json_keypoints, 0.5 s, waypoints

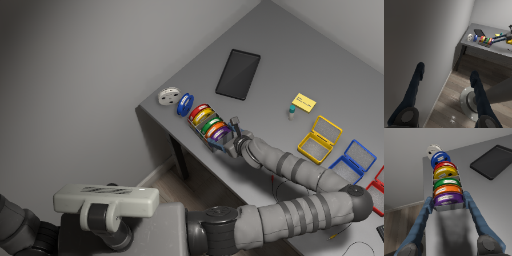R 477 -267 85, 64 43 -64, 55 -83 0, 81. L 165 507 361, 76 -39 -52, -51 -86 -10, 124. Camera -296 -277 1594, 47 7 -88, -6 -99 -11
{"right": {"points": [400.9, -318.4, 161.8, 449.4, -225.5, 84.7, 505.2, -309.2, 84.6]}, "left": {"points": [73.6, 553.3, 424.0, 128.5, 445.1, 354.2, 201.3, 568.4, 368.8]}}

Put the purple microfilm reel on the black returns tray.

{"right": {"points": [413.5, -320.5, 270.6, 465.6, -231.5, 193.3, 516.1, -310.7, 193.2]}}
